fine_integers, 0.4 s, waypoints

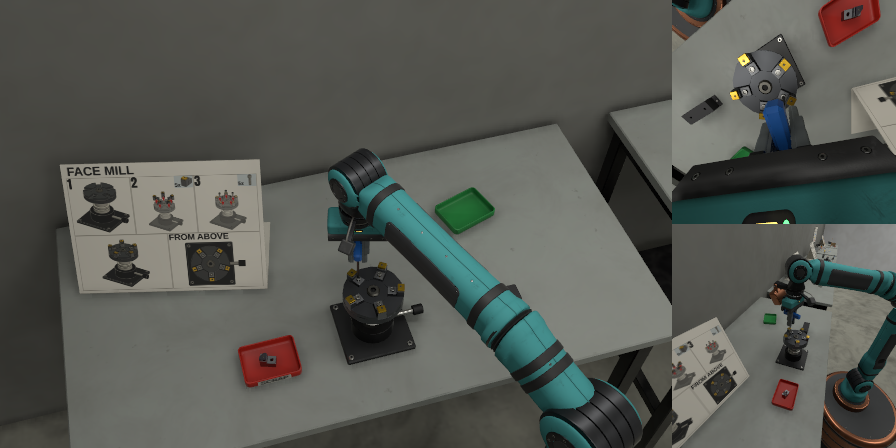R 441 384 1113, 0 -1 -100, -8 100 -1, 15. Camera -487 310 2374, 62 8 -78, 10 -99 -2
44072,38410,111287,1256,-31364,91,1529

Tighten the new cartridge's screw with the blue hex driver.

44072,38409,111287,16248,-26849,-78,0
